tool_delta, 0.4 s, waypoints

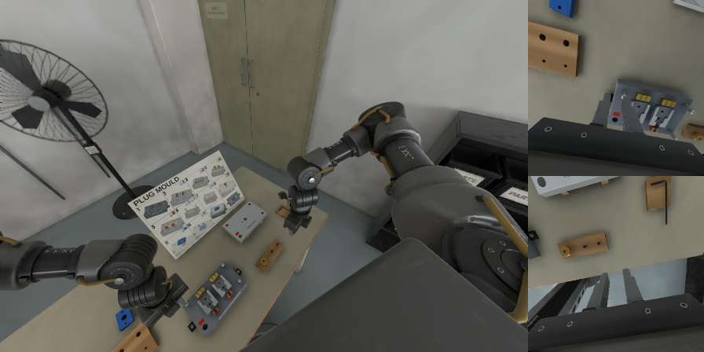R 118 622 347, 0 100 0, 62 0 79, 25. L -269 660 115, 0 100 0, 63 0 78, 21. Base. Camera 770, 0 69 72, 100 0 0

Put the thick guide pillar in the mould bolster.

R500499500500500500500 L526389493500499500511
